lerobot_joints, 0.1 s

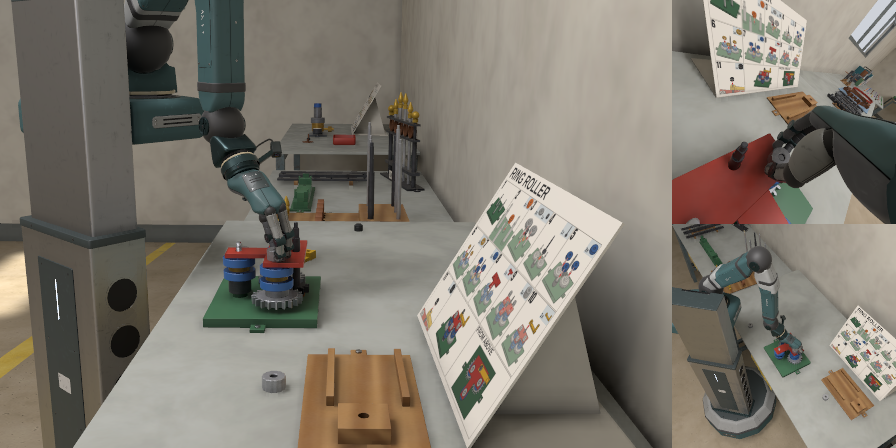R joints 98 44 137 -40 18, 24 -420 115, 17 -8 -98, -38 -92 1, 22, tips 17 25 124, 24 60 125, 6 65 125. Torso joints 769. Base. Camera -776 -1269 437, 72 65 -23, 67 -74 1
{"j1.pos": 98.2, "j2.pos": 44.2, "j3.pos": 136.9, "j4.pos": -40.1, "j5.pos": 17.9, "grip.pos": 23, "thumb_x.pos": 17.3, "thumb_y.pos": 25.2, "thumb_z.pos": 123.9, "index_x.pos": 24.3, "index_y.pos": 60.5, "index_z.pos": 125.0, "middle_x.pos": 6.0, "middle_y.pos": 64.5, "middle_z.pos": 125.1, "t1.pos": 769.0, "forward.pos": 0.0, "left.pos": 0.0, "turn_left.pos": 0.0}

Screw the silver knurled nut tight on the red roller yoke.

{"j1.pos": 98.9, "j2.pos": 44.2, "j3.pos": 137.1, "j4.pos": -40.1, "j5.pos": 19.8, "grip.pos": 6, "thumb_x.pos": 21.3, "thumb_y.pos": 42.2, "thumb_z.pos": 119.9, "index_x.pos": 22.0, "index_y.pos": 50.8, "index_z.pos": 121.5, "middle_x.pos": 5.5, "middle_y.pos": 52.4, "middle_z.pos": 120.4, "t1.pos": 769.0, "forward.pos": 0.0, "left.pos": 0.0, "turn_left.pos": 0.0}
